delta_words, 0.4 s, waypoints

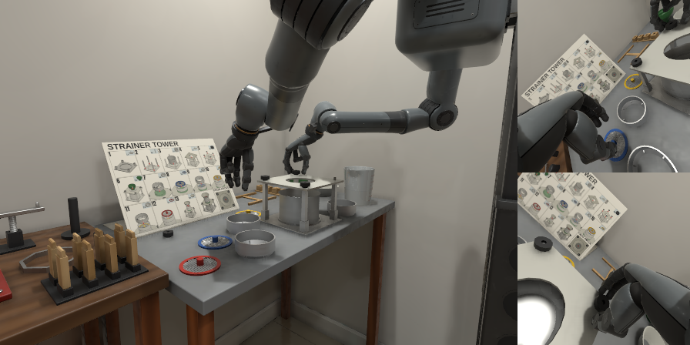R 138 155 1064, 4 100 2, -79 2 61, 37, tips 17 21 123, 26 74 125, 6 74 124, -13 41 62. L -50 146 767, 0 100 -3, 53 -2 -85, 38, tips 17 -19 124, 26 -74 124, 6 -74 124, -13 -40 66. Base. Camera 312, 0 15 99, 100 0 0

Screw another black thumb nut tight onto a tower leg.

R left 2 up 1 away 2 tipnear 1 ccw 49 close 1t500500501i500499500m500499500r500500504 L left 1 tipaway 0t500500500i500500500m500500500r500500500 B500500500
